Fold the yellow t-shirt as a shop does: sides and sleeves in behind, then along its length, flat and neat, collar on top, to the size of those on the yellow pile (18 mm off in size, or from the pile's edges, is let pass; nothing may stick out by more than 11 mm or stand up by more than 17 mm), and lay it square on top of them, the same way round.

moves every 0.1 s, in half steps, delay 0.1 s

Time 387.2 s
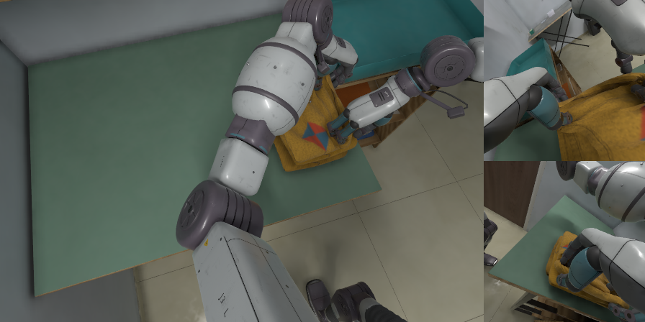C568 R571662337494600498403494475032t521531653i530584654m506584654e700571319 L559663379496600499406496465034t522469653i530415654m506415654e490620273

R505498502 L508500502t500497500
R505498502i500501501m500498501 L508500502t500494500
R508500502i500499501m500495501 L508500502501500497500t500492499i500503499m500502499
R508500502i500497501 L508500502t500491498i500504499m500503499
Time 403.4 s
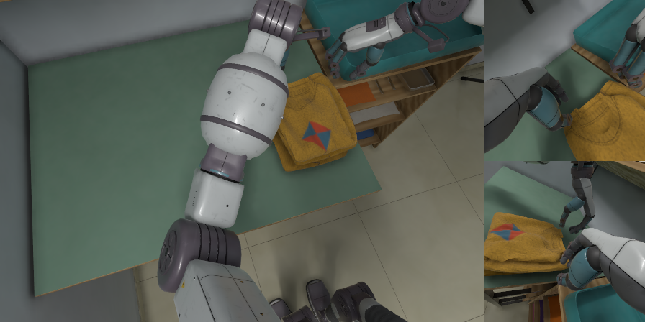C568 R572653380497600495402498517025t522535653i530581654m506580654e693572325 L522656382510598485510483402032t521468653i530416655m506415655e481627259

R514500488502470504500 L508514511499500498500e493488513
R514502488504472503500 L507516510497500499500e490488512
R512502489504474503500 L505516509e491490509
R511500492502474504500 L504514507e497494506
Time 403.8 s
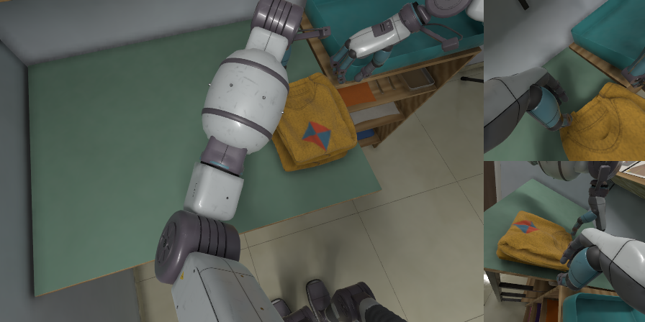C568 R575653377495600497400495496025t522535653i530581654m506580654e693573324 L523659384511598483510482402032t521468653i530416655m506415655e481625262

R509498491501476502500 L503514505499500498500
R508502489501478502500 L504514503
R507502492503482501500 L504512503
R504500495503490501500
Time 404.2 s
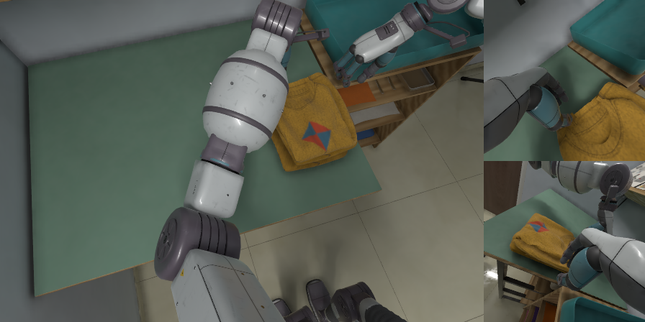C568 R577653375493600498403493478025t522535653i530581654m506580654e693574323 L524662385512598482510481402032t521468653i530416655m506415655e481624263

R502498499500496500500
hold
hold
hold
